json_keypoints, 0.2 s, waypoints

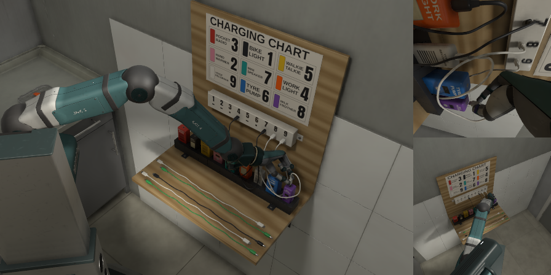R 12 -765 987, -52 -55 -66, 63 -76 13, 1, tips 16 34 124, 16 56 126, 7 45 63. Base. Camera -848 -379 1989, 73 -10 -67, -13 -99 0
{"arm": {"points": [74.4, -699.4, 1065.6, 5.2, -756.9, 985.5, 18.8, -773.2, 988.3], "thumb": [15.7, 34.1, 123.9], "index": [16.0, 56.2, 125.7], "middle": [6.7, 44.9, 62.6]}, "base": [0.0, 0.0, 0.000]}

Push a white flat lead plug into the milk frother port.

{"arm": {"points": [75.4, -698.3, 1058.8, 5.8, -758.0, 980.8, 18.6, -773.1, 983.4], "thumb": [17.2, 47.9, 119.8], "index": [18.2, 42.3, 120.6], "middle": [6.7, 44.9, 62.5]}}
